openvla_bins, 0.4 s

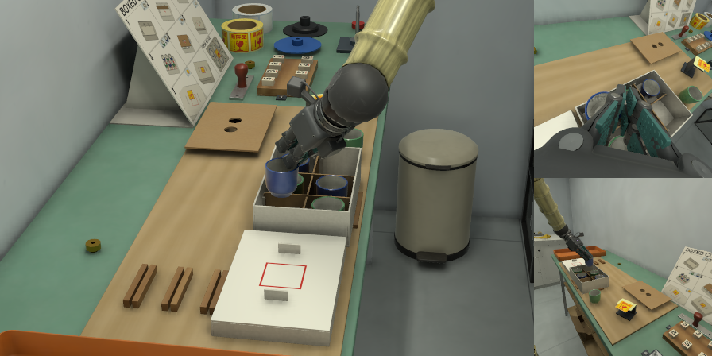R 41 -45 1488, -40 34 85, 82 -29 50, 5. Base. Camera 1614, -3 -88 -47

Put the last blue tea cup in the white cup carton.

128 167 148 130 129 126 0 128 128 128
